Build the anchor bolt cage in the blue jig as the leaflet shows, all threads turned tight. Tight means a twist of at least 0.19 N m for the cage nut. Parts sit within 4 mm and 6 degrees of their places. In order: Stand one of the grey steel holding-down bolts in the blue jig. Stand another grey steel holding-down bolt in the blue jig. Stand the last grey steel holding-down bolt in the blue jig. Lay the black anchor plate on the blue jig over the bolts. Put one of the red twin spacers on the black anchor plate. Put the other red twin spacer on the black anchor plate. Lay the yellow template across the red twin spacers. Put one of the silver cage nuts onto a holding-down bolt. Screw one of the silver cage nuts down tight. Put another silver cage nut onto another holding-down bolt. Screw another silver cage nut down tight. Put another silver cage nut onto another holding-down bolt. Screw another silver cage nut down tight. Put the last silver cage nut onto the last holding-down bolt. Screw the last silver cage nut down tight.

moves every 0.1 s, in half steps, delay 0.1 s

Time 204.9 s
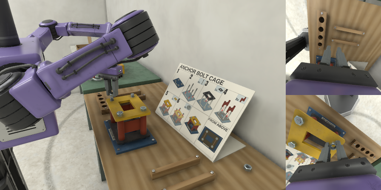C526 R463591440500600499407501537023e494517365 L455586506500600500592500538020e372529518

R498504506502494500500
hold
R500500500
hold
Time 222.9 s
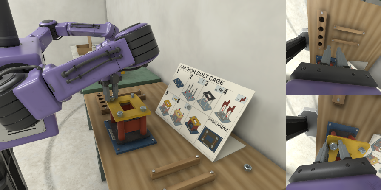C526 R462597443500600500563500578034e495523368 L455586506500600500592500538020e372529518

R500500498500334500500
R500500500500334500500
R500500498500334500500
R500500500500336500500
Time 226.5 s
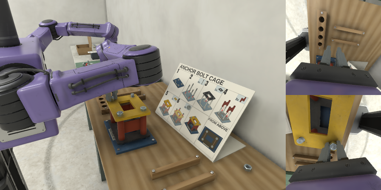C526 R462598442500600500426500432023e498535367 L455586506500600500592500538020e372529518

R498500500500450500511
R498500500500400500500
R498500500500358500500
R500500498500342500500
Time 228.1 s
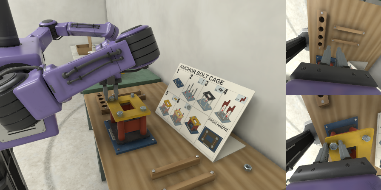C526 R462598443500600500585500553034e495523368 L455586506500600500592500538020e372529518

R500498498500334500500
R500498500500334500500
R500500500500334500500
R500500500500334500500
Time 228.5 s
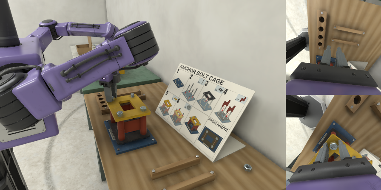C526 R462598442500600500512500599034e495522368 L455586506500600500592500538020e372529518

R500500500500334498500
R500500500500336498500
R500500500500350498500
R500500500498376500500
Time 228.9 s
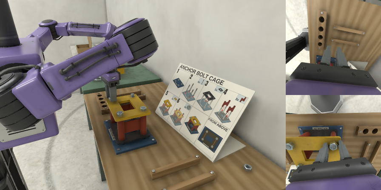C526 R462598442500600501438500579034e494520368 L455586506500600500592500538020e372529518

R500500500498446500500
R500500500498520500466
R500500498500590500500
R500500500500632500500
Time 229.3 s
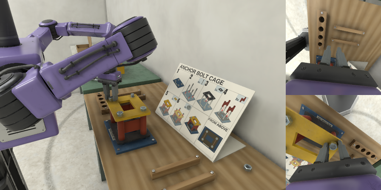C526 R462598442500600500414500550023e494520368 L455586506500600500592500538020e372529518

R500500500502654500500
R500500500500662500500
R500500500502664500500
R500500498500666500500
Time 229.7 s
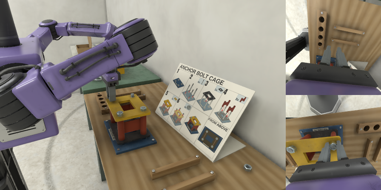C526 R462598443500600500466500594023e494521368 L455586506500600500592500538020e372529518

R500500498500666500500
R500500498500666500500
R500500498502666500500
R500500498502666500500
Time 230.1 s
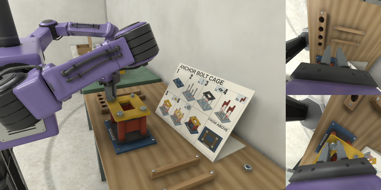C526 R462598443500600500552500586023e495523368 L455586506500600500592500538020e372529518

R500500498500666500500
R500500500500666500500
R500500500500666500500
R500500498500666500500
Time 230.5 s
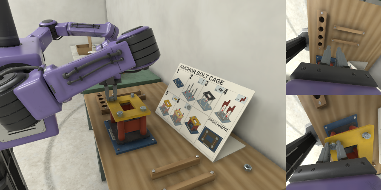C526 R462598443500600500600500502023e496526368 L455586506500600500592500538020e372529518

R500500498500666500500
R500500498500666500500
R500500498500668500500
R500500498500666500500
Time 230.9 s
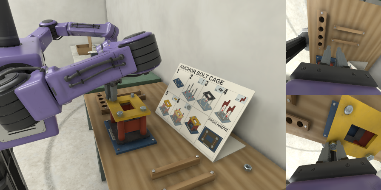C526 R462598443500600500564500423023e497529367 L455586506500600500592500538020e372529518

R500500498500666500500
R498500498500666500500
R498500498500666500500
R498500498500658500500
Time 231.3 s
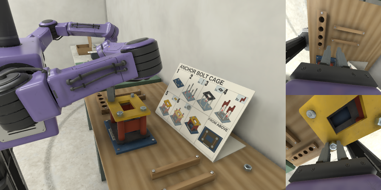C526 R462598443500600500480500402023e498533367 L455586506500600500592500538020e372529518

R500500500500616500500
R500500500500568500500
hold
hold
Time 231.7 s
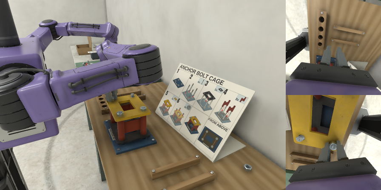C526 R462598442500600500428500431023e498535367 L455586506500600500592500538020e372529518

hold
hold
R500500500500452500511
R500500500500404500500
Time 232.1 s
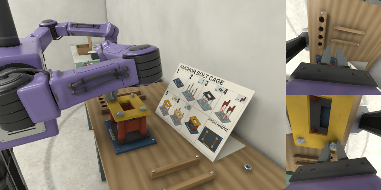C526 R462598442500600500427500432023e498535367 L455586506500600500592500538020e372529518

R500500500500362500500
R498500498500346500500
R498500500500340500500
R500500498500340500500
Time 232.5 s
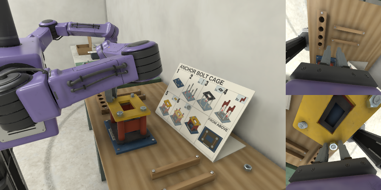C526 R462598442500600500487500401034e498531367 L455586506500600500592500538020e372529518

R500498500500340500500
R500500500500340500500
R500500500500338500500
R500500500500338500500
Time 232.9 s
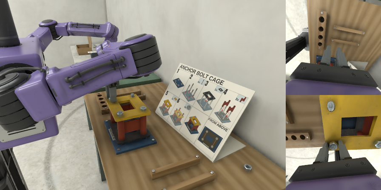C526 R462598442500600500567500426034e497528368 L455586506500600500592500538020e372529518

R500498500500338500500
R500498500500338500500
R500500500500338500500
R500500498500338500500
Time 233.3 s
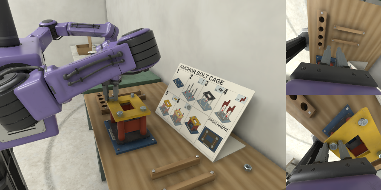C526 R462598443500600500600500504034e496525368 L455586506500600500592500538020e372529518

R500500498500338500500
R500500498500338500500
R500498500500338500500
R500500500500338500500
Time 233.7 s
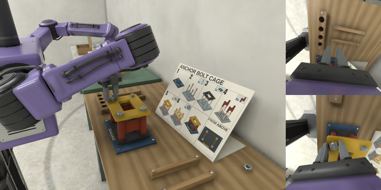C526 R462598442500600500561500579034e495523368 L455586506500600500592500538020e372529518

R500500500500340500500
R500500500500340500500
R500500500500338500500
R500500500500338500500
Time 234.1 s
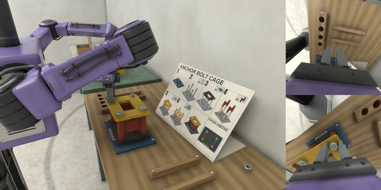C526 R462598442500600500479500598034e494521368 L455586506500600500592500538020e372529518

R500500500500338500500
R500500500500346500500
R500500500500386498500
hold
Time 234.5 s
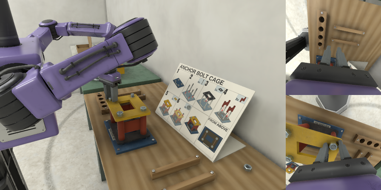C526 R462598442500600500417500556034e494520368 L455586506500600500592500538020e372529518

hold
R500500500500492500500
hold
hold
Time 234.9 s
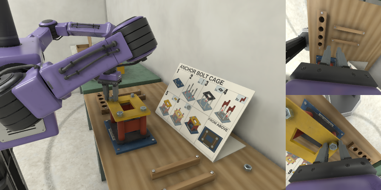C526 R462598443500600500405500530034e494520368 L455586506500600500592500538020e372529518

hold
R500498498500546500466
R500498498500592500500
R500500498500630500500
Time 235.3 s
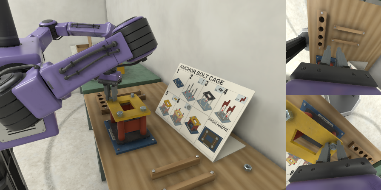C526 R462598442500600500408500539023e494520368 L455586506500600500592500538020e372529518

R500500500500646500500
R500500500500652500500
R500500500500654500500
R500500500500654500500
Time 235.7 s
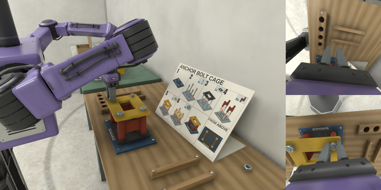C526 R462598443500600500462500592023e494521368 L455586506500600500592500538020e372529518

R500498498500652500500
R500498498500652500500
R500498498500654500500
R500498498502654500500
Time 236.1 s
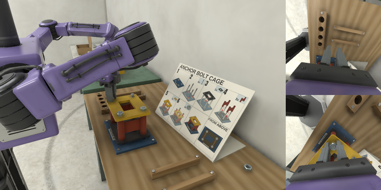C526 R462598443500600500551500586023e495523368 L455586506500600500592500538020e372529518

R500498498502654500500
R500498498502654500500
R500498500500654500500
R500498500500654500500
